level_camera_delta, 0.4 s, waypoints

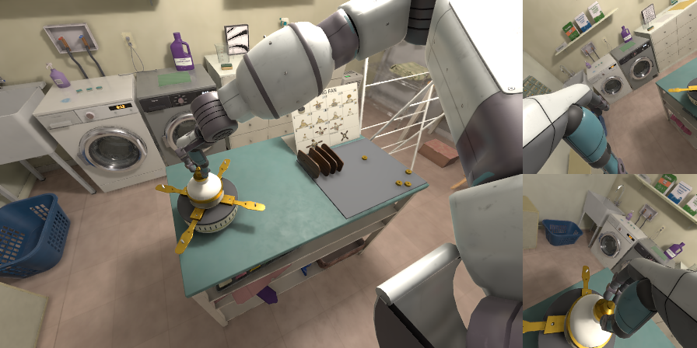R -199 447 451, 1 100 2, -75 0 67, 30, tips 21 33 153, 34 83 155, 9 83 155. L -592 128 60, 0 100 0, 42 0 -91, 119, tips 21 14 152, 30 -130 154, 6 -130 154. Base. Head -25 46. Camera 687, 0 72 69, 100 0 0

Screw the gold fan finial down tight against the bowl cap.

R500501501498442501499t500500500i500500500m500501500 L499501500500500500500 B500500500 E500500
